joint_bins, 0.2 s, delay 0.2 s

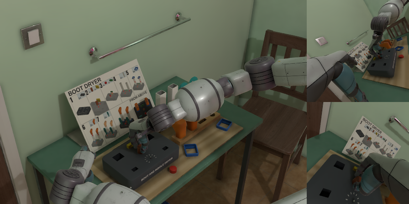R joints 74 21 -82 75 28 -81 89, 826 -61 108, 0 -4 -100, 87 -49 2, 20, tips 22 38 153, 30 78 154, 5 79 155. L joints 59 29 -27 55 96 -69 -71, 867 246 212, 18 -38 -91, -38 82 -42, 119, tips 22 14 152, 30 -130 154, 6 -130 154. Torso joints 553. Base. Camera 271 1013 1183, 34 -74 -58, -91 -42 0

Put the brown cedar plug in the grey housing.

128 128 128 127 128 129 128 9 128 128 128 128 128 128 128 128 128 128 128 128 128 128 128 128 255 128 128 128 128 128 128 128 128 128 128 128 128 128
